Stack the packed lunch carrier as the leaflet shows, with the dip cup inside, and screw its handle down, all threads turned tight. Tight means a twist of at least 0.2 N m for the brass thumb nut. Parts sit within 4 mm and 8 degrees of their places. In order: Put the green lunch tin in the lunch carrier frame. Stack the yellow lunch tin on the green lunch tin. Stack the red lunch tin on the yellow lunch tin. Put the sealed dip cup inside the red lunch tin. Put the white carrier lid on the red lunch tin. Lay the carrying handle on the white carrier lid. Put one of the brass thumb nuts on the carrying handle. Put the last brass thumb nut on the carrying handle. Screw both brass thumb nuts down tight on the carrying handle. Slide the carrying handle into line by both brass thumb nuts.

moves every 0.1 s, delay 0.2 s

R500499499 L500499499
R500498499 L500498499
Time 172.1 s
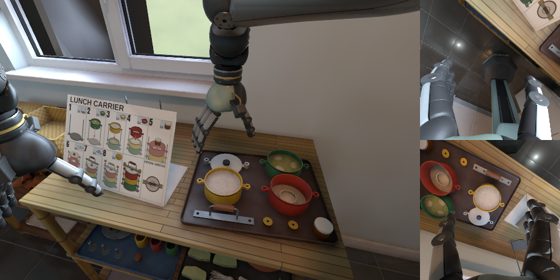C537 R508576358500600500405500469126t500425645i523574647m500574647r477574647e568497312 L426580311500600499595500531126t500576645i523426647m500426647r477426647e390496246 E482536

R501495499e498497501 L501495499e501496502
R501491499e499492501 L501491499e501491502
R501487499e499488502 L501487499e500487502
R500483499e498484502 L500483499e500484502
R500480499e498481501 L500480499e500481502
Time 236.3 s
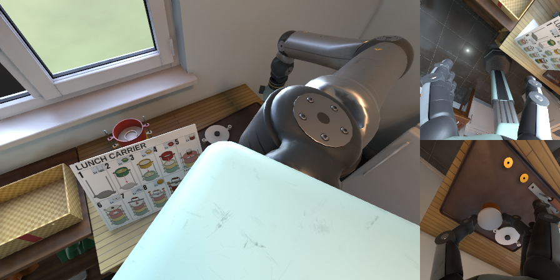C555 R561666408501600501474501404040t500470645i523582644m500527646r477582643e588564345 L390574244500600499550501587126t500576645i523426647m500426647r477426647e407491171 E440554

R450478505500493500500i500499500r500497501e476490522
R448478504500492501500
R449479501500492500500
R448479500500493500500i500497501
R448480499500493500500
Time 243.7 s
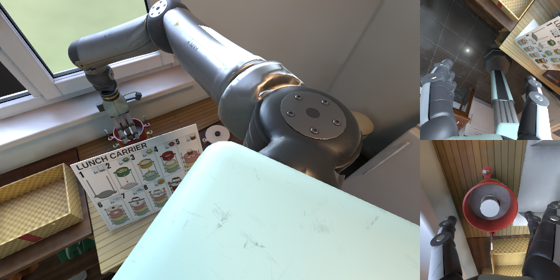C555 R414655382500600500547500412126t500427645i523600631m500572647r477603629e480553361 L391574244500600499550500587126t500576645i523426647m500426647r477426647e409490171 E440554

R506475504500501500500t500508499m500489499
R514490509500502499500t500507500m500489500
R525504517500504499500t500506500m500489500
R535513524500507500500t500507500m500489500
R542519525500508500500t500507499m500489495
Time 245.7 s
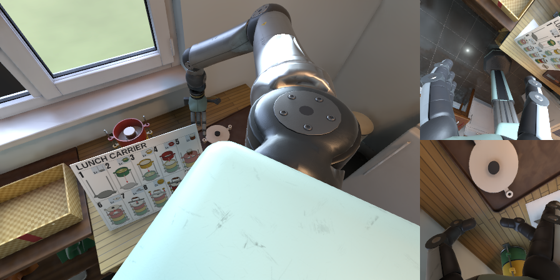C555 R485678408500600500504500400040t500467632i523599633m500524630r477601631e536561372 L391574244500600499550500587126t500576645i523426647m500426647r477426647e408490171 E440554

R532520494501506500500t500502499i500502498r500504496
R523515494500504500500r500503497
R510508496r500503497
R503502498r500502498
Ri500503497
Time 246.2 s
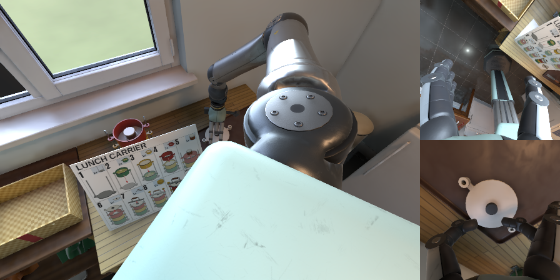C555 R507693405501600500490500400039t500470629i523601631m500527631r477600631e544565370 L391574244500600499550500587126t500576645i523426647m500426647r477426647e407491171 E440554

hold
hold
R498507497500501501500
R496517496
R497520497501500500500
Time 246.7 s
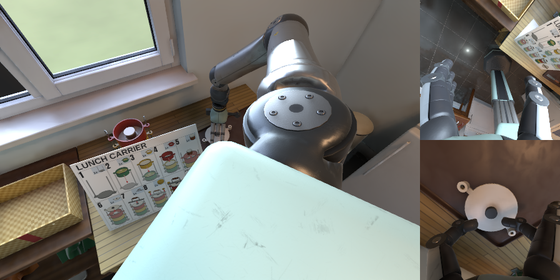C555 R508694405501600500490500400038t500471629i523601631m500527631r477599632e545565370 L391574244500600499550500587126t500576645i523426647m500426647r477426647e408491171 E440554

R499519498
R500514498
R500508499
R500503499
hold
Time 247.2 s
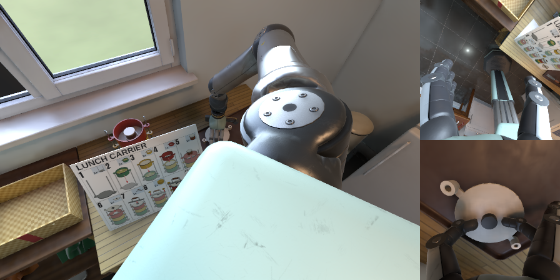C555 R507704404500600500490500401038t500471629i523601631m500527630r477599632e539570371 L391574244500600499550500587126t500576645i523426647m500426647r477426647e408491171 E440554

hold
hold
Rt500503500i500502498m500498501
Rt500505500m500496501
hold
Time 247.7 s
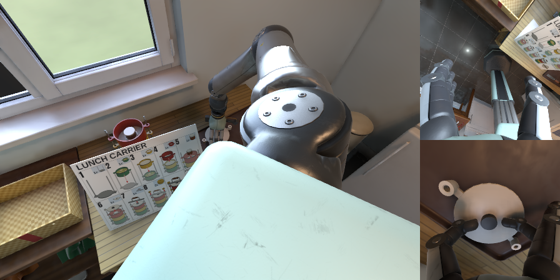C555 R507704405500600500490500401038t500471628i523601631m500527629r477599632e538571371 L391574245500600499550500587126t500576645i523426647m500426647r477426647e408491171 E440554

R501501499m500496501
Rt500503501m500496501
hold
Rt500503501m500496502
Rm500496501
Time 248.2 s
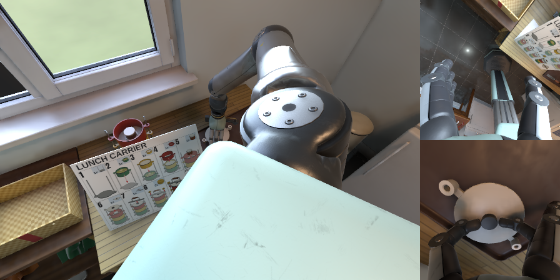C555 R507704405500600501490500401028t500476628i523600632m500521629r477599632e538571371 L391574245500600499550500587126t500576645i523426647m500426647r477426647e408491171 E440554

Rt500498500m500500501
Rt500501499i500501499m500497499r500502498
Rt500503498i500498501m500494497r500499501
Rt500505498i500495504m500492497r500495504
Ri500494505r500494505
Rt500506499i500495503m500491498r500494505
R501498499i500497502r500495504
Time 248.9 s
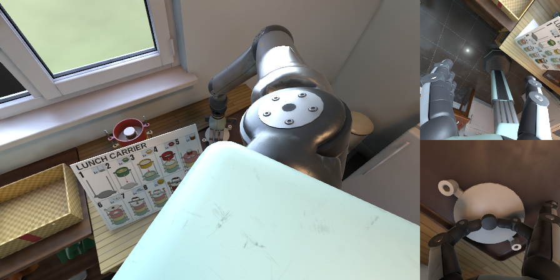C555 R507704405500600500490500401023t500477627i523594636m500518629r477596635e538571371 L391574245500600499550500587126t500576645i523426647m500426647r477426647e408491171 E440554

R501486499
R500471499t500506498i500494503m500491496r500497502
R494457500t500507497i500495503m500489495
R487450501500501500500i500495503
R478451503i500495503
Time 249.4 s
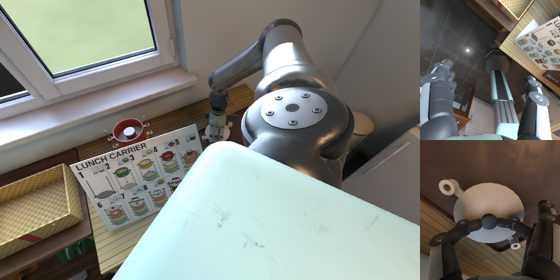C555 R507696404500600501490501401022t500478628i523587641m500518630r477589640e542567370 L391574244500600499550501587126t500576645i523426647m500426647r477426647e408490170 E440554

R470455504499501500500
R464460503
R460463502500501500500
R458466501500502500500
R456467499
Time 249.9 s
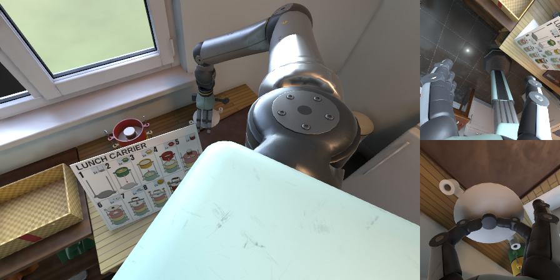C555 R491672407499600500488500401022t500478628i523582644m500518630r477589640e545560371 L391574244500600499550500587126t500576645i523426647m500426647r477426647e408491171 E440554

R455470496500501499500
R454472494
R452474491500501500500
R453476489500502500500
R453478487e458490498
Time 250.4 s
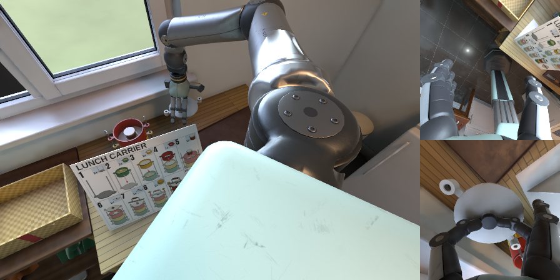C555 R469657406500600500486500401022t500478628i523582644m500518630r477589640e529557373 L391574244500600499550500587126t500576645i523426647m500426647r477426647e408491171 E440554

R453479485500501500500e456486496
R452480482e455483493
R453482480501501500500e455486490
R452483477501501500500e456491488
R454486474500501500500e458493486
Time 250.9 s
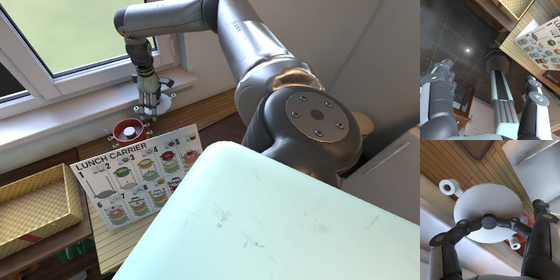C555 R441645398500600500484500401022t500478628i523582644m500518630r477589640e508550372 L391574244500600499550501587126t500576645i523426647m500426647r477426647e408490171 E440554

R458491472500501500500e459498484
R461495472500501501500e461495482
R471502477
R482505483
R493505490500501500500
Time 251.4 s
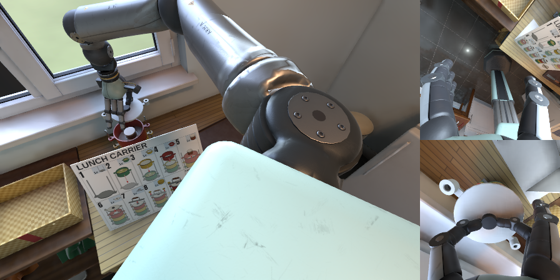C555 R419640386500600500481500402022t500478628i523582644m500518630r477589640e487546364 L391574244500600499550500587126t500576645i523426647m500426647r477426647e409490171 E440554

hold
hold
hold
hold
hold
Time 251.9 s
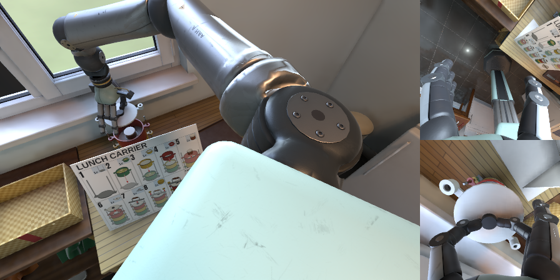C555 R414642381500600500481500402022t500478628i523582644m500518630r477589640e482547362 L391574244500600499550500587126t500576645i523426647m500426647r477426647e408490171 E440554

hold
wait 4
R502498499
hold
hold
R501499499t500507498m500489494r500499500
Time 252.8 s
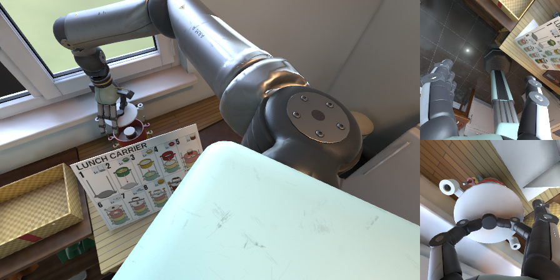C555 R414642381500600500481500402022t500478628i523582644m500518630r477589640e483547362 L391574244500600499550500587126t500576645i523426647m500426647r477426647e408490171 E440554

hold
R501500499r500498501
R501508498500499500500r500495503
R500517498499498499500
R500522498
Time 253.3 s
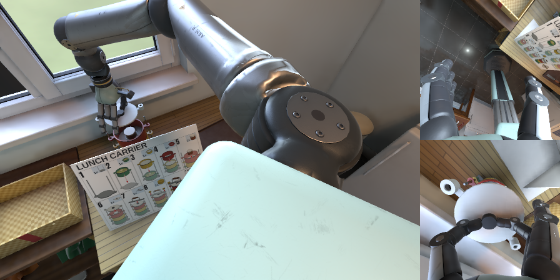C555 R414643381500600500481500402022t500478629i523582644m500518630r477587641e483547362 L391574244500600499550500587126t500576645i523426647m500426647r477426647e408490171 E440554

R499520499
R501516499
R501511498
R502508498
R501505499
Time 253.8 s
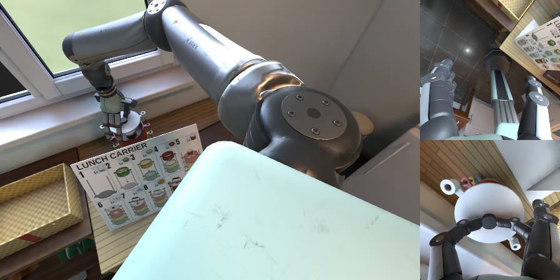C555 R414654381501600499482499402022t500478629i523582644m500518630r477583644e480553360 L391574244500600499550500587126t500576645i523426647m500426647r477426647e409490171 E440554

R501503499
hold
hold
hold
R501504499
